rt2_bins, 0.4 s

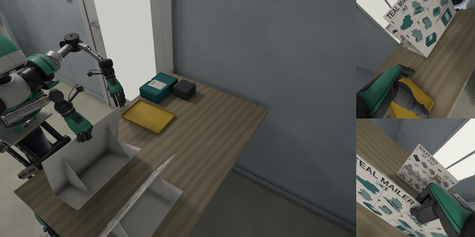R 539 -38 1117, -17 2 -99, 98 -8 -17, 0, tips 15 36 124, 20 48 125, 5 49 122, -13 47 121, -27 48 109. L 387 343 979, -1 0 -100, -82 57 1, 96, tips 15 12 123, 21 -106 124, 3 -106 125, -13 -107 122, -28 -104 102. Base. Camera 1240 -541 1931, -32 65 -69, 90 43 -1

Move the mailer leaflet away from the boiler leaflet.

0 118 173 128 128 128 130 254 128 128 128 128 128 128 128 128 128 128 128 128 128 128 128 128 128 128 128 128 128 0 128 128 128 128 128 128 128 128 128 128 128 128 128 128 128 128 128 128
